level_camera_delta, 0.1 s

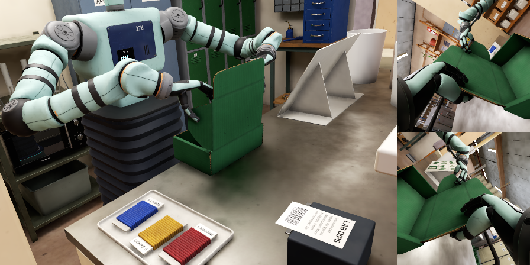R -7 264 756, 49 87 -1, 80 -44 41, 47, tips 11 8 104, 18 68 105, 4 68 105. L 160 264 913, -2 87 -49, 46 44 77, 23, tips 10 -21 104, 18 -57 105, 4 -57 104. Base. Camera 456, -4 39 92, 100 9 0

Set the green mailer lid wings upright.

R500499505505514498483t502515499i500491500m500496499 L495500500498486505510t503505501i500494501m500494501 B500500500
